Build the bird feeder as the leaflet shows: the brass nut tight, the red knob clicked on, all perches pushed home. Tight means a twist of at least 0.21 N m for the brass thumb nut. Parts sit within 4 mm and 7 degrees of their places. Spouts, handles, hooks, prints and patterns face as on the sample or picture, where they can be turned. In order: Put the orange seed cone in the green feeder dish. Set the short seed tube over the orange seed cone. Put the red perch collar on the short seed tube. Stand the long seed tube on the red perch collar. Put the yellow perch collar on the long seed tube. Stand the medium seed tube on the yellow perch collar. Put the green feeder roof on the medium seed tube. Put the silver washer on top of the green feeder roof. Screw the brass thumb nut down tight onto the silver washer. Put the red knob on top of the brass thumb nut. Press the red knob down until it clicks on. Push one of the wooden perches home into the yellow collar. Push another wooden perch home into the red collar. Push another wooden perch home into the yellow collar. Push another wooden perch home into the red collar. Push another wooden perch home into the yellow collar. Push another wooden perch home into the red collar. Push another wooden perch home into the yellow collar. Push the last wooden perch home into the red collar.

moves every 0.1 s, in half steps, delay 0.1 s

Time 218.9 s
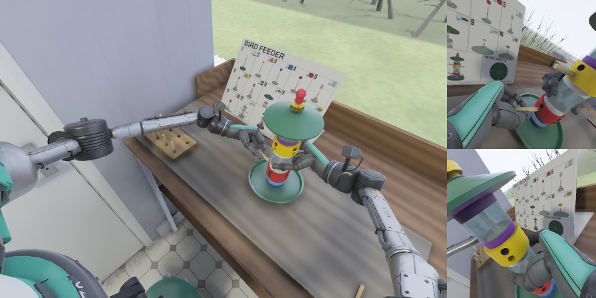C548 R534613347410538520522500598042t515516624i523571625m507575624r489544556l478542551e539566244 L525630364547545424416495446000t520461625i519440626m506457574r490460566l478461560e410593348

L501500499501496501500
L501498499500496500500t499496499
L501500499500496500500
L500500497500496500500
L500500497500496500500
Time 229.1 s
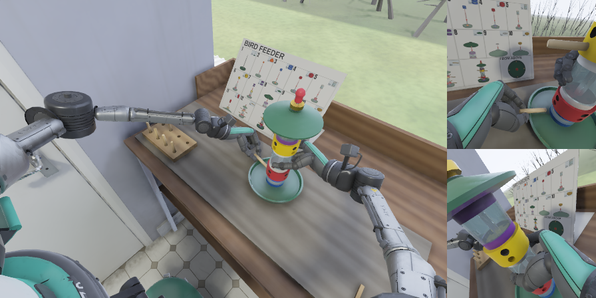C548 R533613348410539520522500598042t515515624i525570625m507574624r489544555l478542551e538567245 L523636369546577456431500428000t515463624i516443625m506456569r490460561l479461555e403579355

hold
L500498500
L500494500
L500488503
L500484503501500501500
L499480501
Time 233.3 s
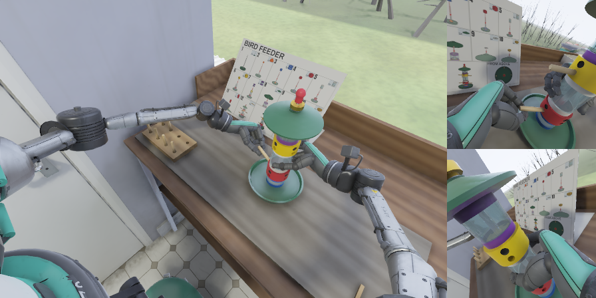C548 R534613347410538520522499598042t515516624i525571625m506575624r489544555l478542550e539567244 L525629367545559433418497443000t515459623i517447625m506456567r490458559l478460554e408587351

Lt500498499i500502499r500500502
Lt501492497i502508497m500500498r500500498l500500498
L501502499t501494498i501506498m500500497r500500497
L501504499t501490497i501505498m500500497r500500497l501500497
L501506499t501489498m500500497r500500497l501499497
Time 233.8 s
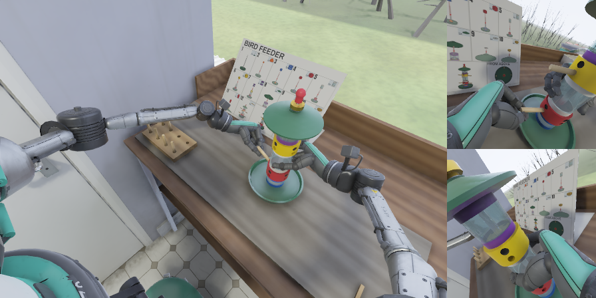C548 R534613347410538520522499598042t515516624i525571625m506575624r489544555l478542550e539567244 L525629367545559433418497443000t515460624i517450625m506456572r490460564l478461558e408587351

L500506497t501488497i500505498m500500497r500500497
L502506496t501489498i501507498m500500497l500499498
L502506496t501496499i500499500m500500497r500499498l500499498
L503506494t501497499m500500501r500499501l500500501
Rt501547483 L503504494t501492498i501506498m500501500r500499500l501500500
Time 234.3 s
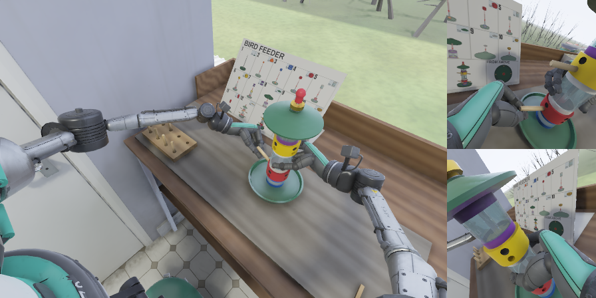C548 R534613347410538520522499598042t515516624i525571625m506575624r489544555l478542550e539567244 L525630366545559433418497443000t514459625i517448626m506456568r490460560l479460555e408588351

L503504494t501489496i502512496m500500499r500499499l500500499
L503504497t501488496i502513496m500500497r500499497
Lt502488496m500500497l500500498
Lt502489496m500499497r500499498l500499498
R500500500500500500500 Lt502484495i502516494r500499498
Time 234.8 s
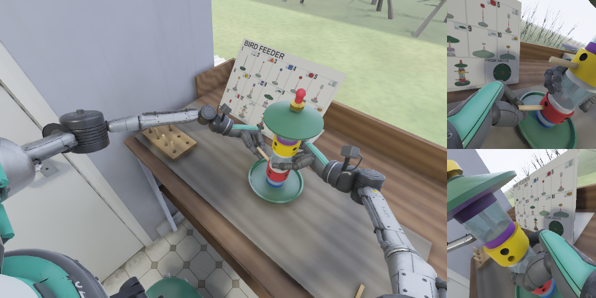C548 R534613347410538520522499598042t515516624i525571625m506575624r489544555l478542550e539567244 L526632365544559433418497443000t514458625i517448626m506456566r490458559l478459553e409589350

Lt502491497i502509497m500499499r500500499
Lt502493497i502506498m500500501r500500501l501500501
Lt501497498i501501499m500501502r500501502l501501502
Lt501496498i500502499m500501504r500501504l501501503
Rt500546484m500479492 Lt500499499i499498500m500501506r500501505l500502504
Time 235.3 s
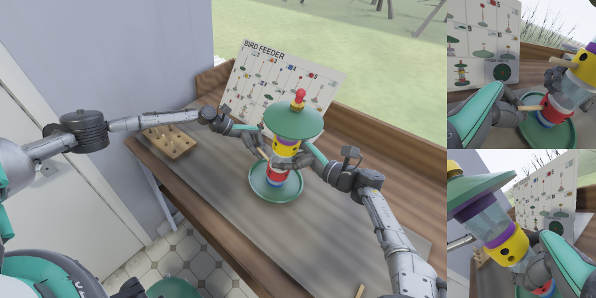C548 R534613347410538521522499598042t515516624i525571625m506575624r489544555l478542550e539566244 L526632365544559433418497443000t514460625i518450625m506456566r490458559l479459553e409589350

Rt498538489i497482494m500482494 Li500497501m500500506r500501505l500501504
Rt498534491i497484495m500485495 Lm500500505r500501504l500501504
Rt499539489i497482494m499483494 Lt501495498i501500499
Rt500544486i497479493m499480493 Lt501494498i501504498m500500499r500500499l501500500
Rt501548483i497477492m499478492 Lt501497499i500502499m500500499r500500499l500500499
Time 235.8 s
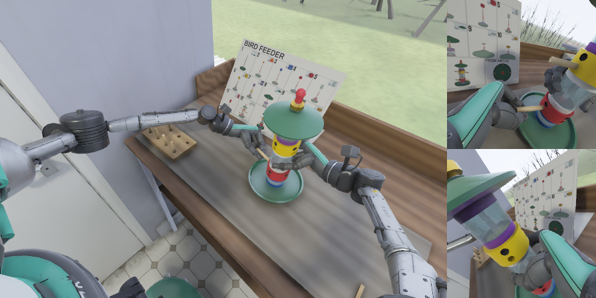C548 R534613347410538520522500598042t515515624i524571625m507575624r489544555l478542550e539566244 L526632365544559433418497443000t514460624i518449626m506457573r490460565l479461559e409589350

Lt500504500i499493501m500500501r499500500l501500500
Rt500547483m499479492 Lt500511500i498485501r500500502l500500501
Rt499539488i498481494m499483494 Lt500512500i498483501m500500502r500500502l500500502
Rt499540488m499482494 Lt500509500i498489499
Rt500545485i497478493m498480493 Lt501504500
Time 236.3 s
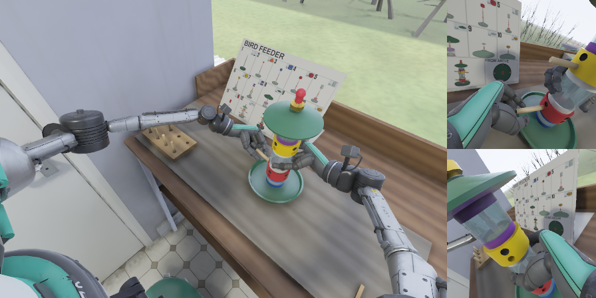C548 R534613347410539520522500598042t515515624i524571625m507575624r489544555l478542550e539566244 L526632365544559433418497443009t514470624i516437626m506457574r490460566l479461559e409589350

Rt501548483i497477492m498478492 Lt501500500
hold
Rt500543486i497479493m499480493
Rt498535491i497483495m500484495
Rt498534491i498484495m500485495 L499500499500496500500
L496498498499490499500
Rt498538489i498482494m499483494 L493496498499482499500t500499500
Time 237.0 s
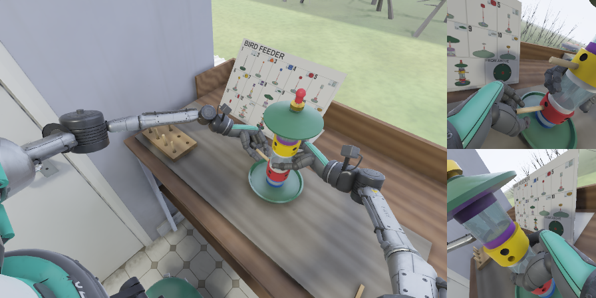C548 R534613347410538520522500598043t515515624i524571625m507575624r489544555l478542550e539566244 L526632365545559433418497442011t515472624i515435626m506457574r490460566l479461560e408589351

Rt499543486i497480493m499481493 L492494497497476497500
Rt500547483i497477492m498479492 L493492495497478497500
Rt501548483 L495488494497484497500
L499484496
Rm499478492 L499484499
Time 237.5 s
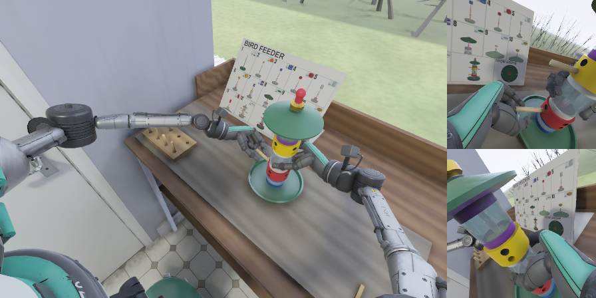C548 R534613347410539520522500598042t515516624i524570624m507575624r489544555l478542550e539566244 L525630365557557441429498429010t515471624i515435626m506457574r490460566l479461560e401585353

Rt500543486i497480493m500480493 L501486499500500500500
Rt498536490i497483495m500484495 L501492499
Rt499540488i497481494m499482494 L501494499
Rt500545485i497479493m498480493 L500496500
Rt501548483i497477492m498478492
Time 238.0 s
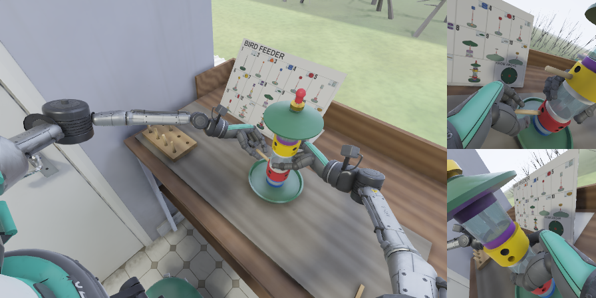C548 R534613347410539520522500598042t515515624i524571625m507575624r489544555l478542550e539566244 L525627365558557442430498428010t515471624i515435626m506457574r490460566l479461560e400583354

Rt500547483m499479492
Rt499539488i498481494m500482494
Rt498534491i498484495m500485495
Rt499539488i498481494m499483494
Rt500545485i497479493m498480493 L500502500499500499500
Rt501548483i497477492m498479492 L500504500493500495500
L500508500486500491500
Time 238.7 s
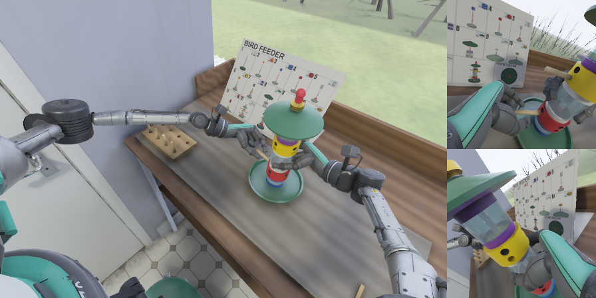C548 R534613347410539520522500598042t515515624i524571625m507575624r489544555l478542550e539566244 L525627365558557442430498428010t515471624i515435626m506457574r490460566l479461560e400583354

Rt500543486i497479493m499480493 L500512500482502489500
Rt498535491i498483495m500484495 L499512499482502489500
Rt498536490 L500508497486500491500
Rt498538489i498482494m499483494 L502504496492500494500
Rt499543486i497480493m499481493
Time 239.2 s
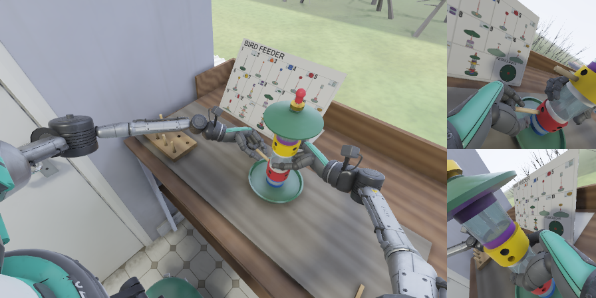C548 R534613347410539520522500598042t515515624i524571625m507575624r489544555l478542550e539566244 L525629364562543434429494430010t515471624i515435626m506457574r490460566l479461560e400593350

Rt501547483i497478492m499479492 L500500497
Rt501548483i497477492
hold
Rm498479492
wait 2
Lt502499501i501500500m499500501
Lt502498500i501501500
Lt502497500
Lt501496500i501501501
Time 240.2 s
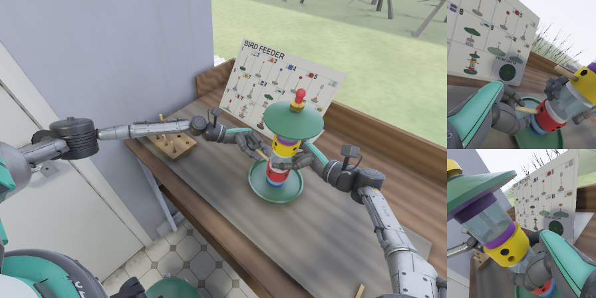C548 R534613347410539520522500598042t515516624i525570624m507575624r489544555l478542550e539566244 L525629364562542434429494430009t516470625i516435626m506457574r490460566l479461560e400594349

Li501502500
Lt501496500
Lt501495499i501504499
Lt501495499
Lt501495499
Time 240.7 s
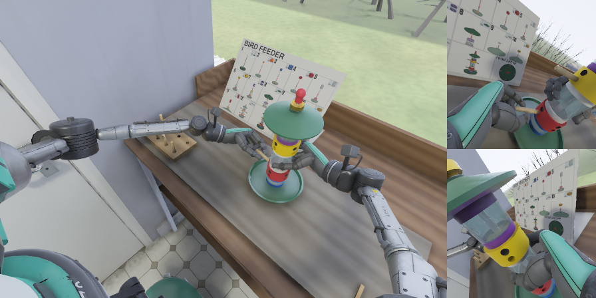C548 R534613347410539520522500598042t515516624i525570624m507575624r489544555l478542550e539566244 L525629364562542434429494430001t518464624i518438626m506457574r490460566l479461560e400594349

Li501502500
Lt501496500
Lt501496499
L501500499t501495499
L503500500500506500500t501494498
L506500500501510501500t501494498
